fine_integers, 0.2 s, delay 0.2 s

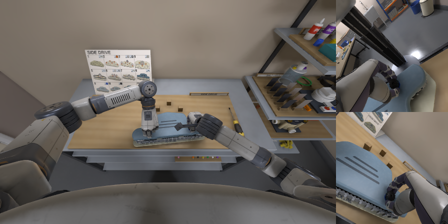R 433 -119 104, 0 1 -100, 100 5 0, 21, tips 14 28 124, 24 63 126, 6 64 125, -10 41 57, -22 41 52. L 409 99 105, -1 -1 -100, 100 5 -1, 20, tips 16 -27 124, 24 -64 126, 5 -62 126, -10 -41 58, -21 -40 52. Base. Head 0 54. Camera 123 0 675, 58 0 -81, 0 -100 0
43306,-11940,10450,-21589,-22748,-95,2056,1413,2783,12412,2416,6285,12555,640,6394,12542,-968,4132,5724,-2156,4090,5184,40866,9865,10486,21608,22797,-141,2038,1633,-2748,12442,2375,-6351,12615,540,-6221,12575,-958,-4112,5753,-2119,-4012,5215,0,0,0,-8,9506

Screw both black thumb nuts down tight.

43204,-11966,10530,-22220,-22204,65,590,1684,4382,11997,2280,5327,12260,593,5387,12134,-1065,4271,5555,-2166,4217,5121,40980,9870,10566,22159,22308,-31,538,1525,-4340,11944,2191,-5189,12263,537,-5351,12225,-1056,-4253,5582,-2142,-4168,5071,1,-10,-5,-27,9503
